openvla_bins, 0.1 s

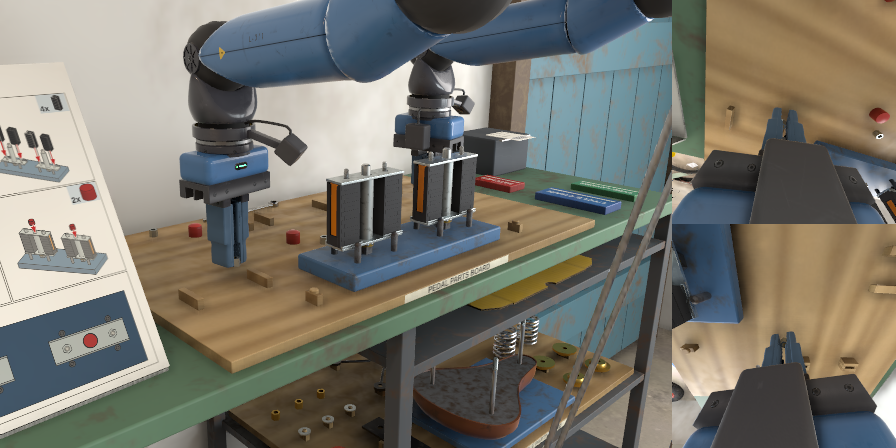R 140 -46 1054, -1 95 30, -82 -17 54, 9. L -126 34 793, -1 96 30, 61 -23 76, 9. Base. Camera 311, 1 -95 -30

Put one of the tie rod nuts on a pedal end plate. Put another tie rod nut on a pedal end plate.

128 114 124 128 128 128 15 128 116 125 128 128 128 15 128 128 128
